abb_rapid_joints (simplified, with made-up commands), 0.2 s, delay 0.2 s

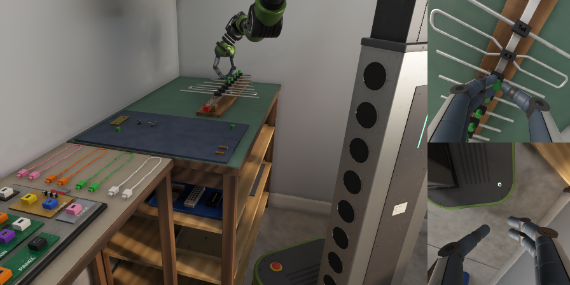R joints 0 -22 57 0 -69 0, 103 -222 554, 12 0 -99, 99 0 12, 30, tips 0 -24 146, 12 23 147, -12 23 147. L joints -14 37 54 -40 -88 -94, 683 142 910, 0 1 -100, 32 95 1, 5, tips 0 11 145, 12 -10 146, -12 -11 146. Torso joints 705. Base. Camera -659 724 1260, 84 -33 -42, -37 -93 0
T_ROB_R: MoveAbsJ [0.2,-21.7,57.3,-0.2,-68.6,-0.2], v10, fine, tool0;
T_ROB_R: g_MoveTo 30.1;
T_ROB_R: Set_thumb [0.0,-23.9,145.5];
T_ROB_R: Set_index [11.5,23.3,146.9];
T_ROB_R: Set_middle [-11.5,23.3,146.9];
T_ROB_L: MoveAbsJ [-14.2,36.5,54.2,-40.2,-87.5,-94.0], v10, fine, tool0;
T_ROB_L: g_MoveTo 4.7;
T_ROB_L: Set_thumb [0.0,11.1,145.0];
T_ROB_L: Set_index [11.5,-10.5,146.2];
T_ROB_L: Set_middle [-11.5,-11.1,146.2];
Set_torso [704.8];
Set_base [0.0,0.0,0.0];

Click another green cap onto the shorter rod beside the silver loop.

T_ROB_R: MoveAbsJ [0.3,-21.7,57.3,-0.2,-68.6,-0.3], v10, fine, tool0;
T_ROB_R: g_MoveTo 30.0;
T_ROB_R: Set_thumb [0.0,-24.4,146.2];
T_ROB_L: MoveAbsJ [-14.5,37.4,50.6,-40.1,-85.4,-92.0], v80, fine, tool0;
T_ROB_L: g_MoveTo 0.0;
T_ROB_L: Set_thumb [0.0,2.7,141.8];
T_ROB_L: Set_index [11.5,-4.4,143.9];
T_ROB_L: Set_middle [-11.5,-3.4,143.3];
